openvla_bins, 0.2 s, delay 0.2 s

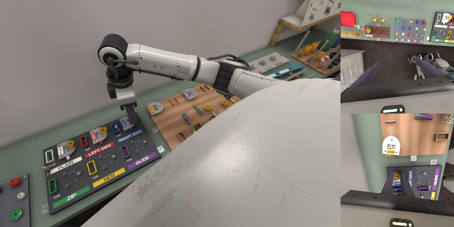R -137 12 594, -1 62 79, 32 75 -58, 24. L -505 241 75, 0 61 79, 74 -53 41, 128. Base. Head -42 52. Camera 511, 0 -61 -79

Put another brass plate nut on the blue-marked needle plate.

128 128 128 128 127 127 77 128 128 128 128 128 128 255 128 128 128 128 128
